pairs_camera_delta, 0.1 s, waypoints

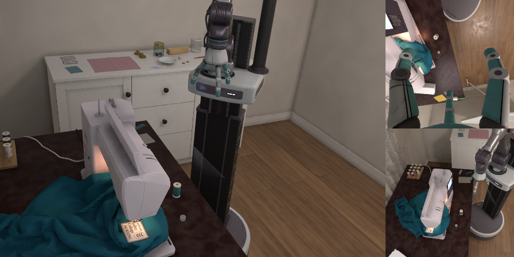R 67 -142 1236, -8 88 48, 94 23 -26, 119, tips 0 -69 123, 59 34 123, -59 34 123. Camera 898, 8 -88 -48

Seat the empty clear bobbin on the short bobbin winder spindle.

position x=-1 y=+5 z=+1
